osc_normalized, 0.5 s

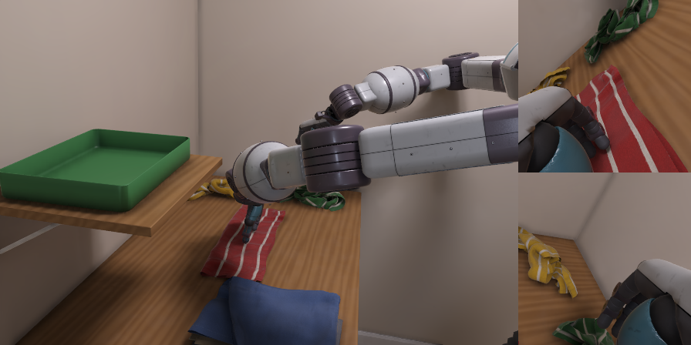R 622 -521 212, 6 -6 -100, 69 -72 9, 40, tips 21 28 153, 30 88 155, 6 88 154. L 759 -248 31, 13 -1 -99, -3 100 -2, 62, tips 21 -17 153, 30 -99 154, 6 -99 154. Base. Camera 468 974 669, 20 -92 -33, -97 -23 4

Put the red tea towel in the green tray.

[0.000, 0.000, 0.000, 0.000, 0.000, 0.000, 0.33, 0.000, 0.000, 0.000, 0.000, 0.000, 0.000, 0.000, 0.000, 0.000, 0.004, -0.005, -0.030, 0.000, 0.000, 0.000, -0.04, 0.000, 0.000, 0.000, 0.000, 0.000, 0.000, 0.000, 0.000, 0.000, 0.000, 0.000, 0.000]
